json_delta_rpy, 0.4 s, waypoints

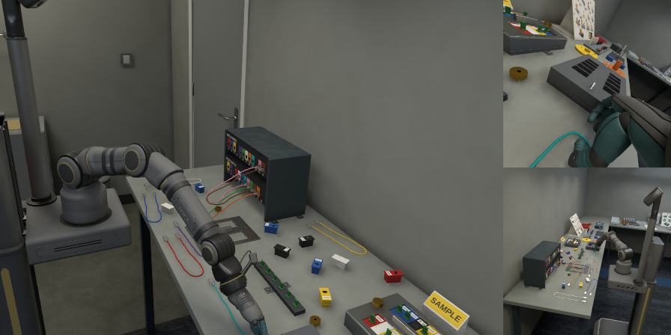R 367 -570 13, 26 0 -97, -1 -100 0, 19, tips 14 17 91, 14 60 91, 5 37 63. Base. Camera -6 -1192 706, 44 82 -36, 89 -45 5

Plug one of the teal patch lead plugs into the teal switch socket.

{"arm": {"position": {"x": 19.1, "y": 51.8, "z": 33.5}, "rotation": {"roll": 4.1, "pitch": -6.6, "yaw": 19.5}, "grip": 0.05, "thumb": {"thumb_x": 0.6, "thumb_y": 3.8, "thumb_z": -0.7}, "index": {"index_x": 1.0, "index_y": -5.1, "index_z": 0.1}, "middle": {"middle_x": 0.0, "middle_y": 0.0, "middle_z": -0.1}}, "base": {"forward": 0.0, "left": -0.1, "turn_left": 0.0}}
